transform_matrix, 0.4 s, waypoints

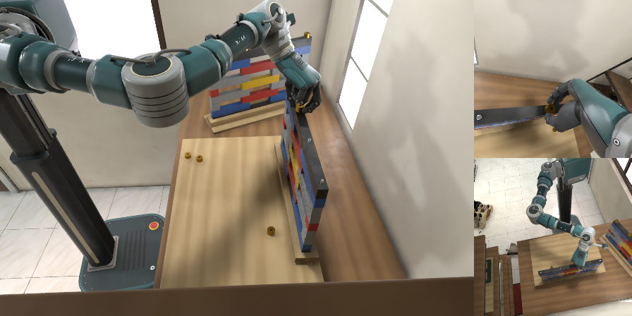R 676 -181 299, -1 0 -100, 75 -66 -1, 20, tips 15 30 124, 24 64 125, 6 65 125, -10 43 56, -22 42 51. Base. Camera 417 -797 743, 11 71 -70, 99 -17 -2
matrix: 0.658 0.753 -0.009 0.676 0.753 -0.658 -0.001 -0.181 -0.007 -0.007 -1.000 0.299; gripper: 0.020; thumb: 0.015 0.030 0.124; index: 0.024 0.064 0.125; middle: 0.006 0.065 0.125; ring: -0.010 0.043 0.056; little: -0.022 0.042 0.051
base: 0.000 0.000 0.000

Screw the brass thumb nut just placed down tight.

matrix: -0.101 0.995 -0.020 0.675 0.995 0.101 -0.001 -0.182 0.000 -0.020 -1.000 0.299; gripper: 0.021; thumb: 0.015 0.029 0.124; middle: 0.006 0.065 0.124; ring: -0.010 0.042 0.058; little: -0.022 0.041 0.052
